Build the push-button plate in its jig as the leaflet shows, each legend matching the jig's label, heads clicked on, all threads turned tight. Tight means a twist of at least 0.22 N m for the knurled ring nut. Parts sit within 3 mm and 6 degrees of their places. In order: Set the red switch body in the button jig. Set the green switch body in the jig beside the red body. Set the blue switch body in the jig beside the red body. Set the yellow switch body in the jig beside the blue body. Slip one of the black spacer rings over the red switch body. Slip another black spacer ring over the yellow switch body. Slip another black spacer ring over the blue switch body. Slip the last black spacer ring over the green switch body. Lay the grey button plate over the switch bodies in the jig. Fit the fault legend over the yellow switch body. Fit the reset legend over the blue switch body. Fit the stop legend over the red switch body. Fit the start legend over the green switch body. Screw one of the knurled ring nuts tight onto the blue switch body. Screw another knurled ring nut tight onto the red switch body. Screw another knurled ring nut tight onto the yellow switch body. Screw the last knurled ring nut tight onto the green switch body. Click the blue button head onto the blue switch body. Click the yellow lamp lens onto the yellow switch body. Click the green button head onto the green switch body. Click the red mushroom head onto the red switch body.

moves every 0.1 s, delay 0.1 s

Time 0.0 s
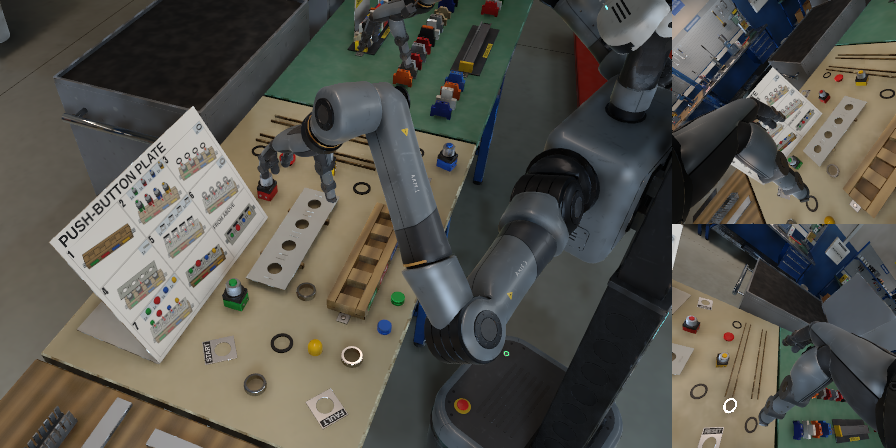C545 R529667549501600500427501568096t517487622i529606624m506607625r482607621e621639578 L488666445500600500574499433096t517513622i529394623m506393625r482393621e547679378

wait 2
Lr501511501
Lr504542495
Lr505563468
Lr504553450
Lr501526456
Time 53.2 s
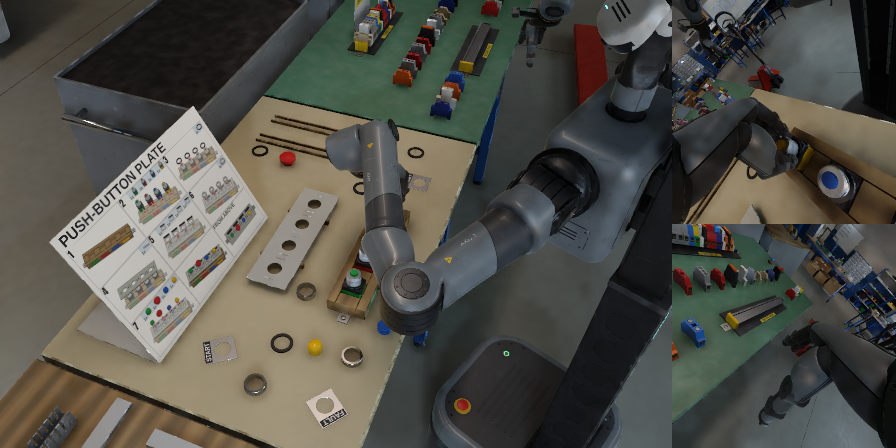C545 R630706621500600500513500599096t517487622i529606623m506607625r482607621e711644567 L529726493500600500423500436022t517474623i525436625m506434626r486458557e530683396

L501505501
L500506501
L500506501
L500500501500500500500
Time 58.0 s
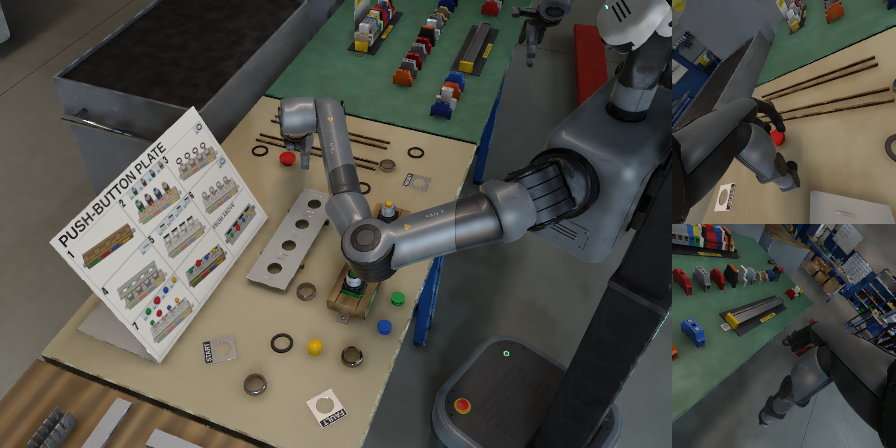C545 R630706621500600500513500599096t517487622i529606623m506607625r482607621e711644567 L479729538502600500522500402029t517486615i527425608m506457574r487460566e517694431

L455509540500471501500t500499495i500498501m500499500r500500501
L456510539501471502500t500501496
L460511536501474502500m500500501r500500501e508492556
L466511531501478502500
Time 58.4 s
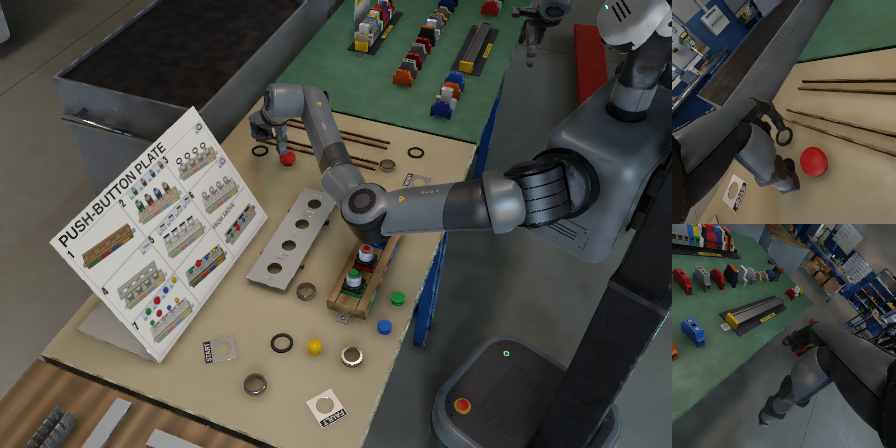C545 R630706621500600500513500599096t517487622i529606623m506607625r482607621e711644567 L460733555502600500560499420029t517485609i527423609m506456574r487460567e517695454

L476509520501485502500
L487509511500492502500
L494506504
L498504501
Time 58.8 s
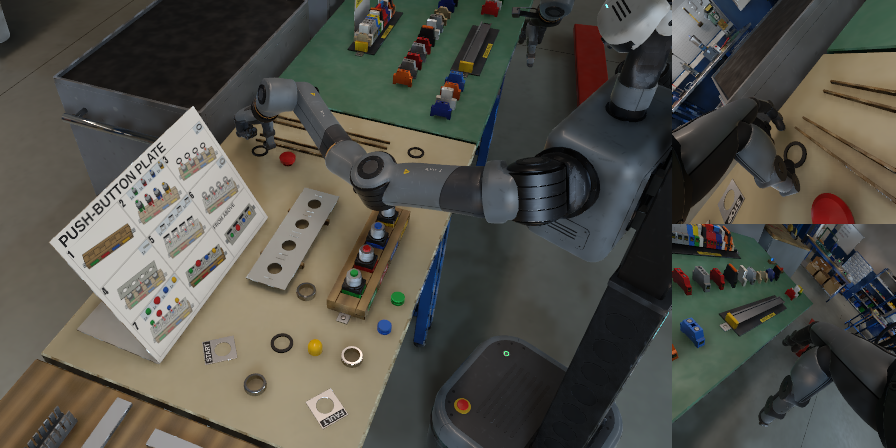C545 R630707621500600500513500599096t517487622i529606623m506607625r482607621e711644567 L452737562500600500573500432030t517486608i527422609m506456575r487460567e522691472

hold
hold
hold
hold
L500502499
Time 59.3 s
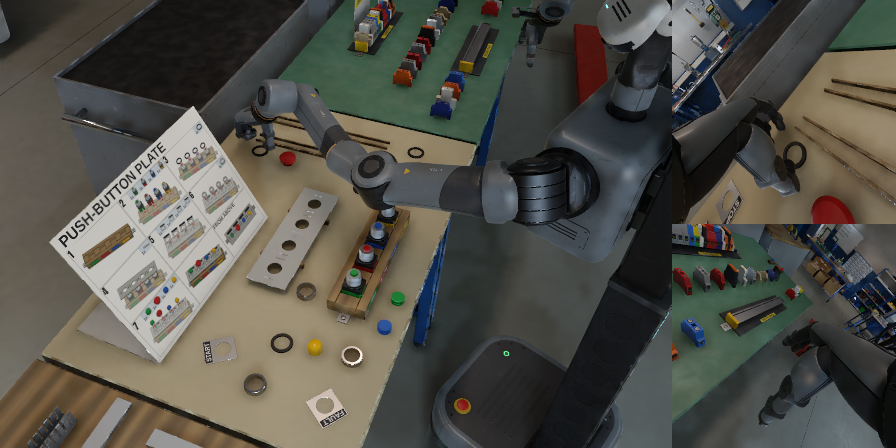C545 R630706621500600500513500599096t517487622i529606623m506607625r482607621e711644567 L451738563500600500574501432030t517486608i527422609m506456575r487460567e522691473

L500504498
L499506498
L499505498
L500505498
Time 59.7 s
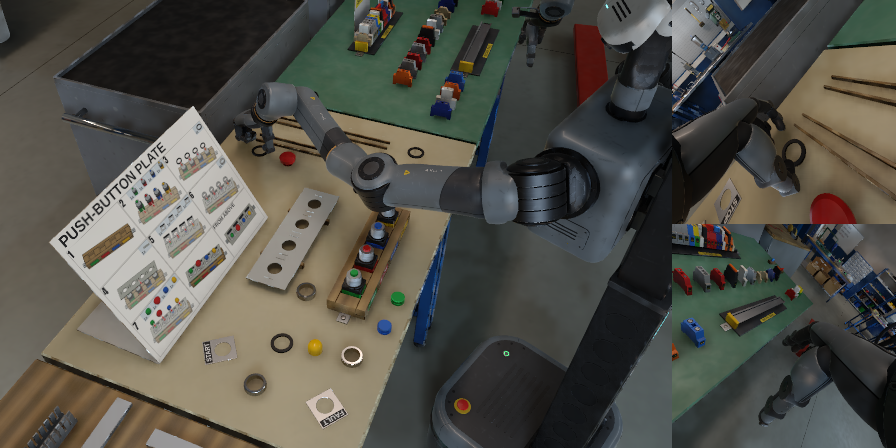C545 R630706621500600500513500599096t517487622i529606623m506607625r482607621e711644567 L451740562500600500574501432030t517486608i527422609m506456575r487460567e522692473

L499505498
L499505499
L500506499
L500506500
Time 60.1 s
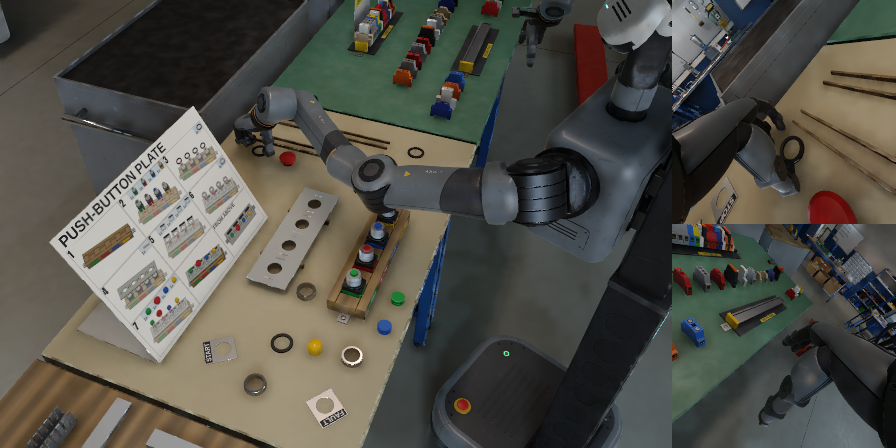C545 R630706621500600500513500599096t517487622i529606623m506607625r482607621e711644567 L451742561500600500574501432030t517486608i527422609m506456575r487460567e523693473

L500504500
L500503500
hold
L500502500
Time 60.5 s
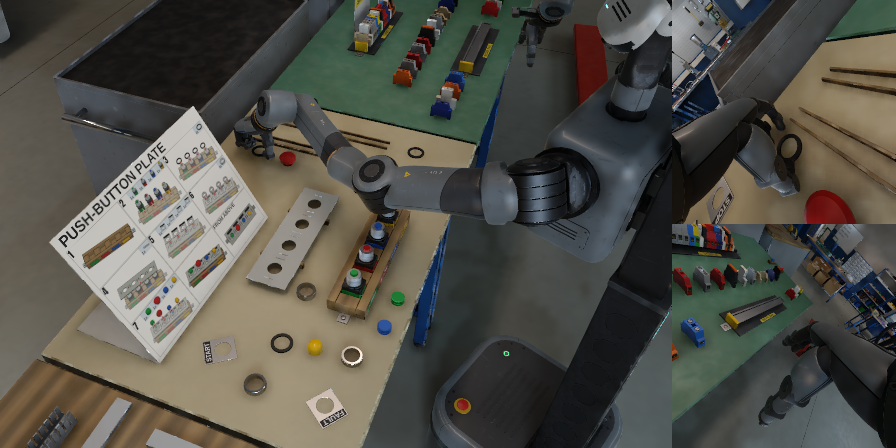C545 R630706621500600500513500599096t517487622i529606623m506607625r482607621e711644567 L451744561500600500574501432030t517486608i527422609m506456575r487460567e523693473

L500502500
L501503500
hold
L500500500
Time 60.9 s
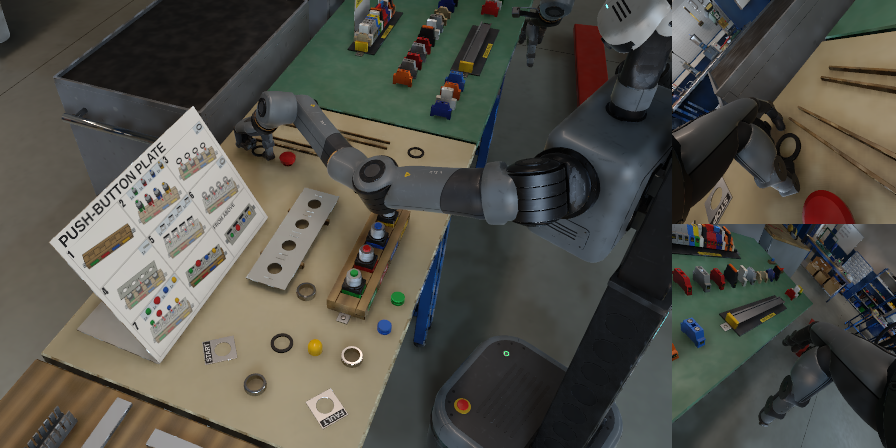C545 R630706621500600500513500599096t517487622i529606623m506607625r482607621e711644567 L451745561499600500574501432030t517485608i527422609m506456575r487460567e523694473

hold
hold
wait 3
L500499499
hold
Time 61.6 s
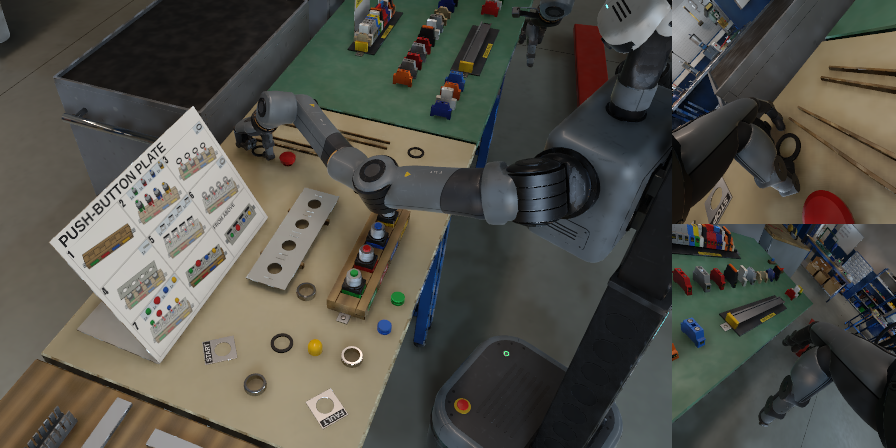C545 R630706621500600500513500599096t517487622i529606623m506607625r482607621e711644567 L451745561500600500574501432030t517486608i527422609m506456575r487460567e523693473

L501498499
L503498500
L502500500
L501503500
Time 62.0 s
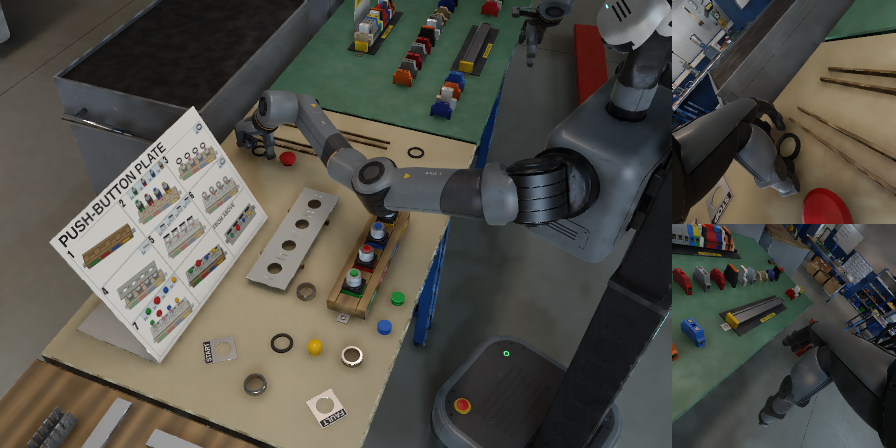C545 R630706621500600500513500599096t517487622i529606623m506607625r482607621e711644567 L451744561500600500574501432030t517486608i527422609m506456575r487460567e523694472

hold
hold
Lt500497500i500502500
Lt500495500i499504500
hold
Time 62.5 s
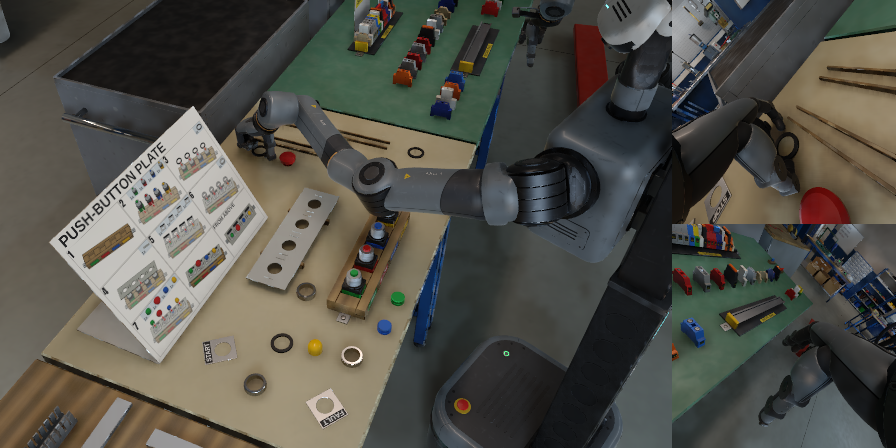C545 R630706621500600500513500599096t517487622i529606623m506607625r482607621e711644567 L452745561500600500574501432029t517485608i527423609m506456575r487460567e523694472

Lt500496500i499505500
Lt500497500i499505500
Lt500497500i499505500
Lt500500499i500501499
Lt501498499i500503498m500500498r500499498
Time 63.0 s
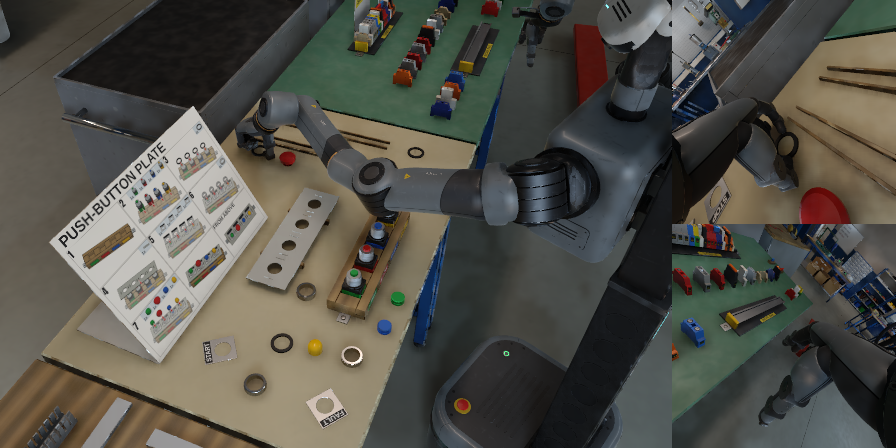C545 R630706621500600500513500599096t517487622i529606623m506607625r482607621e711644567 L452745561500600500574501432022t517481608i526428610m506456575r487460567e523694472

Lm500500497r500500497
Lt501496499i500504499
Lt500496499i499505499m500500497r500500497
Lt500495499i499506498m500500497r500500497
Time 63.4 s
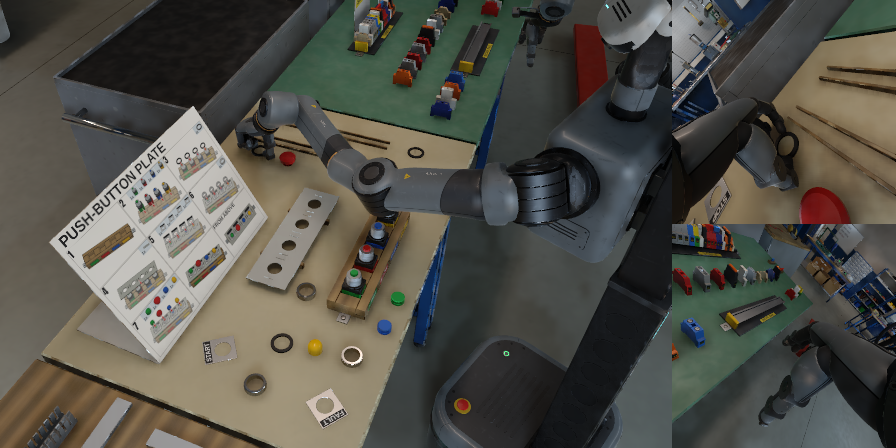C545 R630706621500600500513500599096t517487622i529606623m506607625r482607621e711644567 L452745561500600500574501432022t517480607i526428609m506456572r487460564e523694472

Lm500500497r500500497
hold
L500499499m500500497r500500497
L500497499
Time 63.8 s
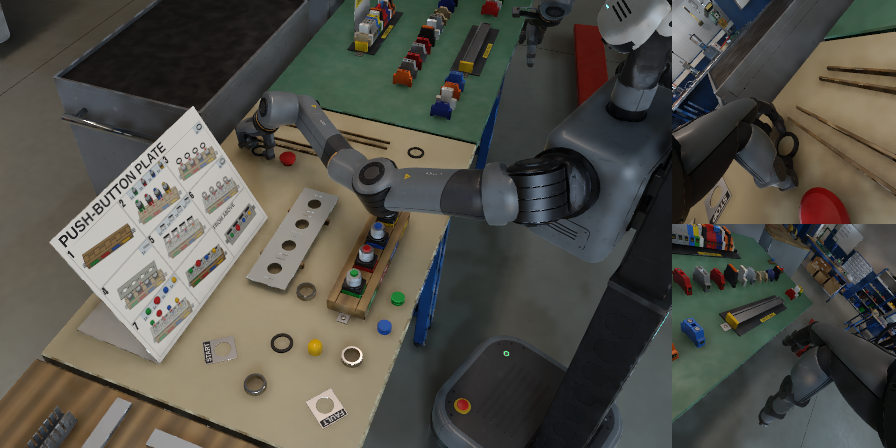C545 R630706621500600500513500599096t517487622i529606623m506607625r482607621e711644567 L452745561500600500574501432022t517480608i526428609m506456569r487460561e523694472

L499493500
L500487500m500500497r500499498
L500473500
L500462499
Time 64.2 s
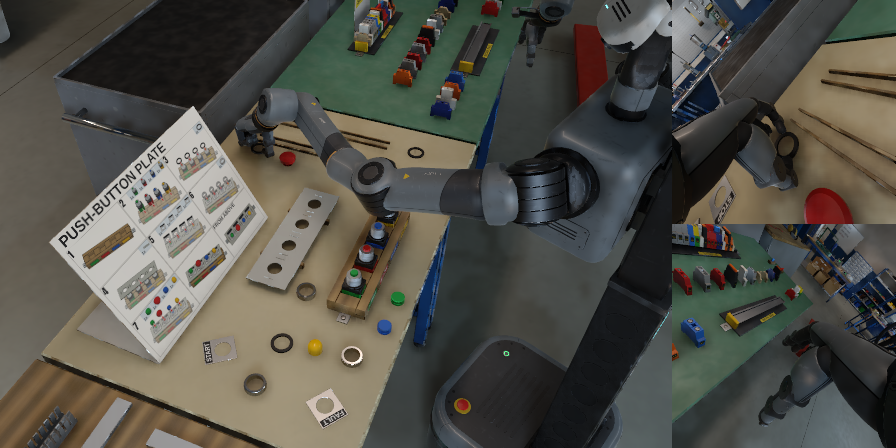C545 R630706621500600500513500599096t517487622i529606623m506607625r482607621e711644567 L452742561499600500574501432022t517480608i526428609m506456566r487459558e522693471

L501471500m500499498r500499499
hold
L500500500
hold
